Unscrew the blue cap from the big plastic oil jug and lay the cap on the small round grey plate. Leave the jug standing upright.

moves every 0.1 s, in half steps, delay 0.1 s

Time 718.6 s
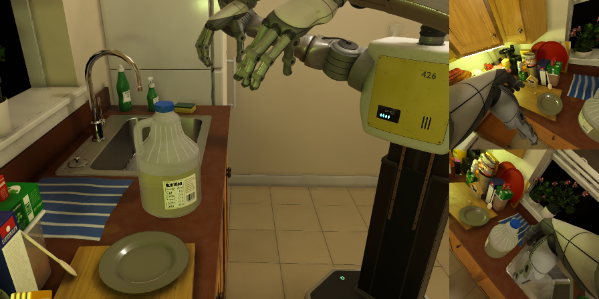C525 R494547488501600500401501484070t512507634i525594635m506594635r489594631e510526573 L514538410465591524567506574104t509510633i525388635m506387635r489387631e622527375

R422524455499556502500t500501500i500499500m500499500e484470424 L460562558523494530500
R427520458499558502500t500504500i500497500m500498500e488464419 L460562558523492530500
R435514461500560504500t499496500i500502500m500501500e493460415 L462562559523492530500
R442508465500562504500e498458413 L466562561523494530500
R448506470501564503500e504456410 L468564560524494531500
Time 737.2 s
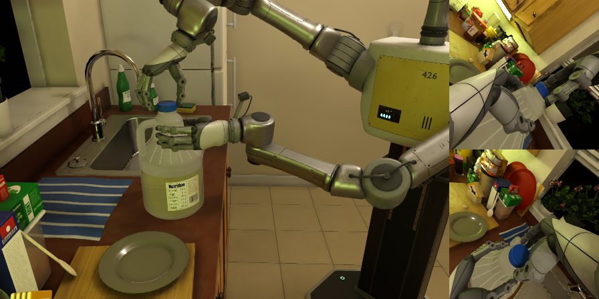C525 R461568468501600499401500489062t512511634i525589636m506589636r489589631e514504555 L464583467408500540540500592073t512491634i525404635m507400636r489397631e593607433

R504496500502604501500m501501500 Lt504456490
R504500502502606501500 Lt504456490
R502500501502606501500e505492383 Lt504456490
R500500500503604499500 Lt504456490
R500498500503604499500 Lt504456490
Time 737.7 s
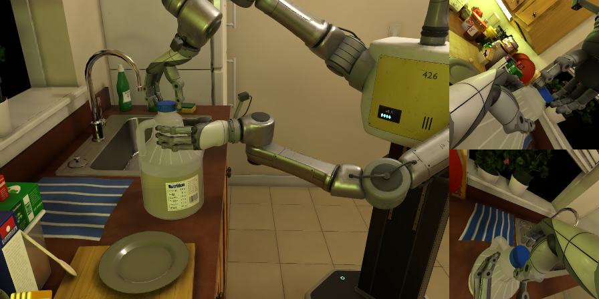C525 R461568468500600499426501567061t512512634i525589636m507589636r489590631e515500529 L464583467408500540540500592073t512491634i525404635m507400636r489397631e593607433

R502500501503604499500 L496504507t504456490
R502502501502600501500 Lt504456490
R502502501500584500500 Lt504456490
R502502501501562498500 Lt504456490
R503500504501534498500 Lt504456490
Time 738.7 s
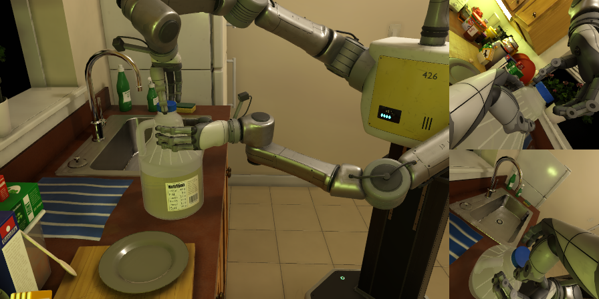C525 R461568468500600500501500600061t512512634i525589636m507589636r489590631e513511510 L464583467408500540540500592073t512491634i525403635m507400636r489397631e593607433

R499500502 Lt503456490m500517499
R499502502 Lt503456490
Lt503457490
R501500503 Lt503457490
Lt503457490
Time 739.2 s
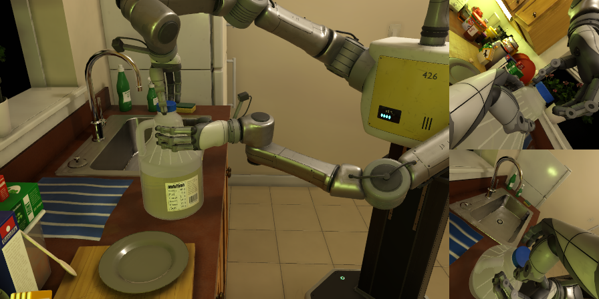C525 R461568468500600500501500600061t512512634i525589636m507589636r489590631e513511510 L464583467408500540540500592073t512490634i525403635m507400636r490397631e593607433

Rt500501500m500499500 Lt503457490
Rt501504500i500496500m500496500r500496500 Lt503457490
Rt501505500i500495500m500494500r500495500 Lt503457490
Rt500501500i500495500m500494500r500495500 Lt503457490
Rt500499500i500495500m500494500r500495500 Lt503457490
Ri500495500m500494500r500495500 Lt504457490m499517498
Ri500495500m500494500r500495500 Lt504457490
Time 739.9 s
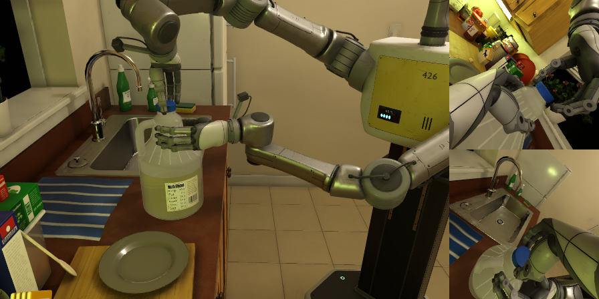C525 R461568468500600500501500600052t513514634i525582636m507581636r489583631e513511510 L464583467408500540540500592072t512490634i525403635m507400636r490397631e593607433

Ri500494500m500494500r500495500 Lt504457490
Ri500494500m500494500r500495500 Lt504457490
Ri500494500m500494500r500495500 Lt504457490
Ri500494500m500499499r500495500 Lt504457490
Ri500494500r500495500 Lt504457491
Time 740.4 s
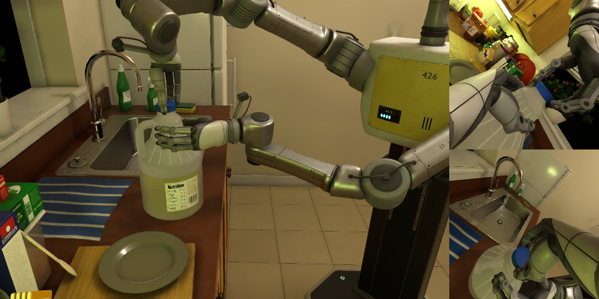C525 R461568468500600500501500600045t512512634i525573636m507574636r489574631e513511510 L464583466408500540540500592072t512490634i525403635m507400635r490397631e593607433

Rt500504500i500499500m500497499r500494500 Lt503457491
Rt502521498i499490497m499491498r500494500 Lt504457490
Rt503536492i498482493m499488496 Lt504457490
Rt504541489i498479492m499486495 Lt503457490
Rt504542488i497478492m500485495 L499504511t503457491
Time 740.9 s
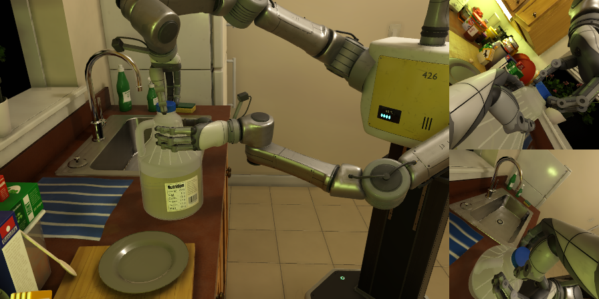C525 R461568468500600500501500600040t513516634i525571635m506573636r489566631e513511510 L463583466408500540540500592072t512490634i525403635m507400635r490397631e593607433

Rt504544487i497476491m500484494 Lt503457491
Rt504543487 Lt503457491
Rt504543487 Lt503457490
Rt504543486 Lt503457490
Rt504543486 Lt503457490
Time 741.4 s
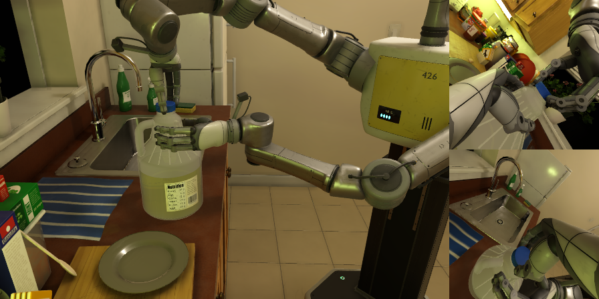C525 R461568468500600500501500600039t513517634i526571635m506573636r489566631e513511510 L463583466408500540540500592072t512490634i525403635m507400635r490397631e593607433

R503500504500484500500t504543487 Lt503457491
R501498503500460500500t504543487 L503504506t503457491r499506500
R499498502500434500500t504543487e509466534 L504504505t504457490
R499498502500412500500t504543486 L504504505t504457490r499507500
R500498500500398500500t504543486 L504504505t504457490e498496495
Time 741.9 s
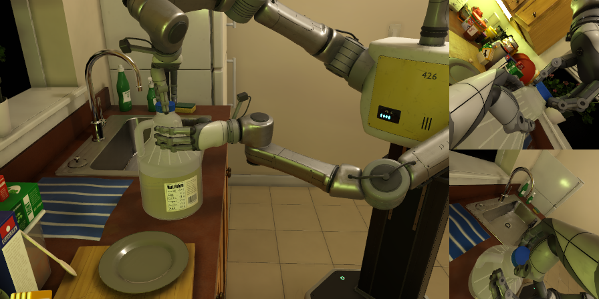C525 R460568467500600500459500591039t513517634i526570635m506573636r489566631e514504518 L463583466408500540540500592073t512490634i525403635m507400635r490397631e593607433

R500498500500394500500t504543486 Lt504457490
R500498500500396500500t504543486e501482589 Lt504457490
R500498500498396499500t504543486 Lt504457491
R500500500498394499500t503543486 Lt504457490
R502500501497394501500t503543486 Lt504457490r499508501
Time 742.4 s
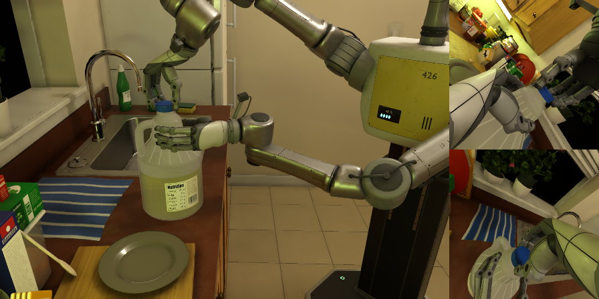C525 R460568466501600500405500531039t513517634i526570635m506572636r489566631e515500542 L464583466408500540540500592073t512490634i525403635m507400635r490397631e593607432

R502500501499394502500t503543486e492532593 Lt504457490
R502500501500396500500t503543486 Lt504457490
R502500501498406499500t503543486m500486494 Lt504457490r499507500
R501500503498424499500t503543486i496476490 Lt504457490
R501498503498452499500t503543486 Lt504457490
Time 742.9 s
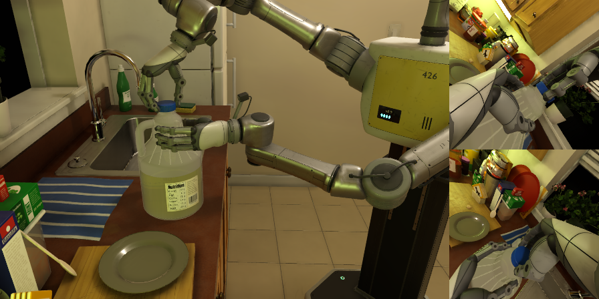C525 R461568465500600501416500446039t513516634i526571635m507573636r489566631e512510561 L464583466408500540540500592073t512490634i525403635m507400635r489397631e593607432

R499494502498478499500t503543486 Lt504457490r499508501
R499492502t503543486 Lt504457490
R498490504t503543487m500485495 Lt504457490
R498492504t503543487 Lt504457490r499507500
Rt503543486 Lt504457490
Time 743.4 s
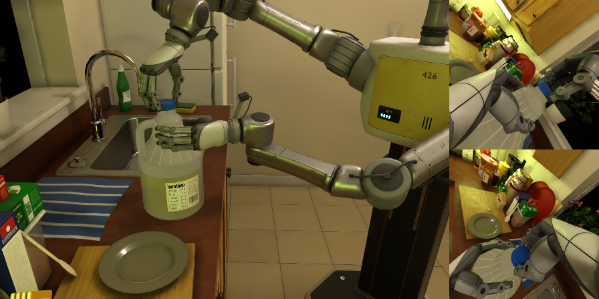C525 R461567465500600500425500434039t513516634i525571635m507573636r489566631e512512563 L464583466408500540540500592073t512491634i525403635m507400635r490397631e593607432

Rt503543486 Lt504457490
Rt503543486m499485494 Lt504457490r499508501
Rt503543486 L502500501500500500500t504457490
Rt503543486 Lt504457490
Rt503543486 Lt504456490
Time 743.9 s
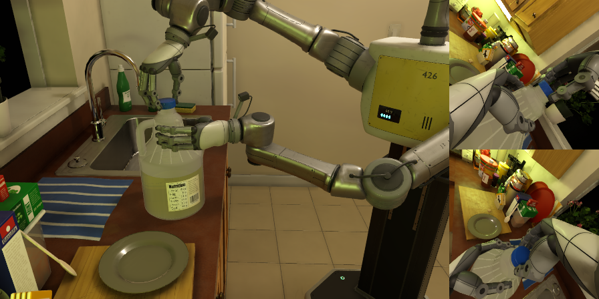C525 R461566465500600500425500434039t513517634i525571635m507573636r489566631e512512563 L464583466408500540540501592073t512491634i525404635m507400635r489398631e593607432

Rt503543486 L501500503t504456490
Rt503543486 Lt504456490
Rt503543486 L502498501t504456490
Rt503543486 Lt503456490
Rt503543486 Lt503456490r500507500
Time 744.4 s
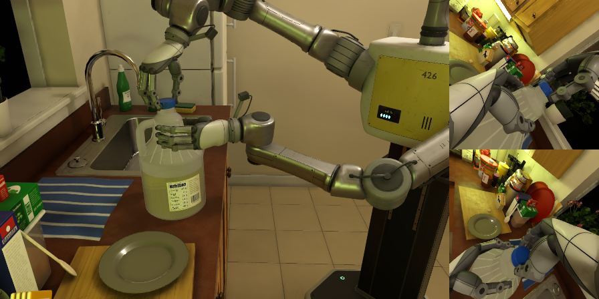C525 R461566465500600500425500434039t513517634i525571635m507573636r489566631e512512563 L464582466408500540540501592072t512491634i525404635m507400635r489398631e593607431

Rt503543486 Lt503456490
Rt503543486 L502498501500500500500t503456490
Rt503543486 Lt503456490r499508501
Rt503543486 Lt503456490
Rt503543486 Lt503456490m500516499
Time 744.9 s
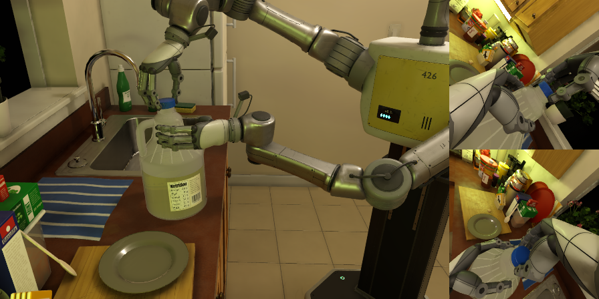C525 R461566465500600500425500434039t513517634i525571635m507573636r489566631e512512563 L464582466408500540540501592072t512491634i525404635m507401635r489398631e593607431

R499498502t503543486 Lt502466495i498522499m500512500r500506501
R498484499499506502500t503543486 Lt500488499i499508500m500504500r500502500
R498470490499514502500t503543486 Lt500501500i500499500m499500500r500499500
R497456467500524500500t503543486 L499502506m500499500
R497452437502530501500t503542487 L497502510502502501500r500499500
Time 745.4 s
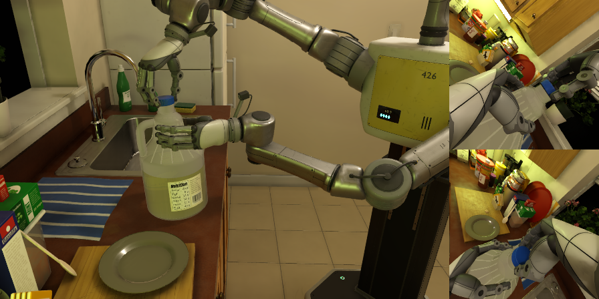C525 R460563464500600499421500439039t513517634i525571635m507574636r489566632e512509559 L464582466408501539539501592076t512492634i525402635m506399635r489396631e593607431

R497466406502532501500t503542487m500484494 L501500507t500501500i500501500m501500500e496492500
R496486387501532503500t503542487 Lt500503500i500499501m500499500r500499500
R495510380499530502500t503542487 Lt499506500i499496501m499495500r499496501
R493532384499528502500t503542487 L509496505t499509500i499492500m499491500r499493501
R493552393499526502500t503542487e507526357 L522498496t498510500i499490499m499489500r499493501e507502481
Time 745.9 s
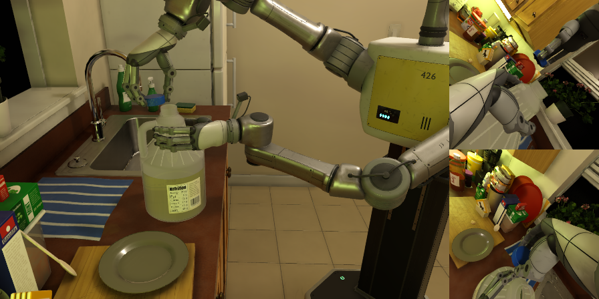C525 R457560435501600500406501465039t513517634i526571635m507574636r489566632e512505526 L464583467408500540540500592090t511498634i525393635m506391635r489389631e593606431

R495566398499524502500t503542487 L542498484t498510500m500495500r500497500e518506453
R497578406499522502500t503542487 L575498469t499508499i500496499r500501500e533508420
R498592413501520503500t503542487 L602502461i501500500m500502500e554532418
R498600427501520503500t502542487 L619506458i501502501e577568443
R498608438499518502500t502542487 L627508460i500502501
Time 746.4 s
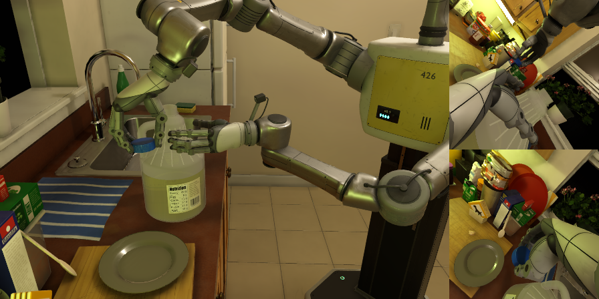C525 R455582412501600501401501484039t513517634i526571635m507574636r489566632e516518496 L483584459408500540540500592104t509510633i525386634m506387635r489387631e604614415

R498612452498518504500t502542487 L629510464
R498618461498516504500t502542487 L629514466e594550445
R501622469499516502500t502542487 L630518467e598544447
R502620479499514502500t502542487 L630520471e607554468
R505608487499512502500t502542487 L626522475e617576509
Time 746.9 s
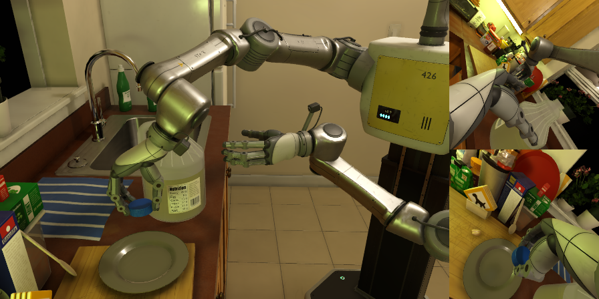C525 R454609402501600500400501498039t513517634i526571635m507574636r489566632e519542478 L513588451408500540540500592104t509510633i525388635m506387635r489387631e629629404

R503588495499510502500t502542487 L616520482e620584538
R502564501t502542487 L591516489e596560532
R503542504499504502500t502542487 L563510492
R503522504t502542487 L530506498
Rt502542487
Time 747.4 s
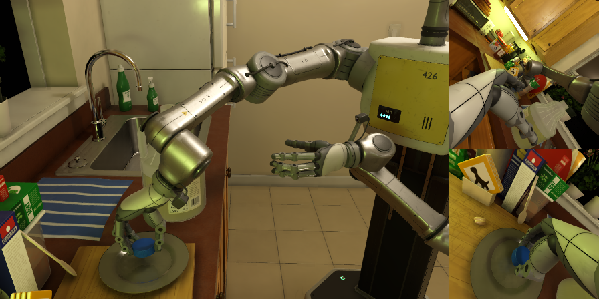C525 R454627400500600500400500505039t513517634i526571635m507574636r489566632e523555473 L537592447408500540540500592104t509510633i525388635m506387635r489387631e650642409

Rt502542487
Rt502542487 L502498501
Rt502542487
Rt502542487
R507496504t502542487
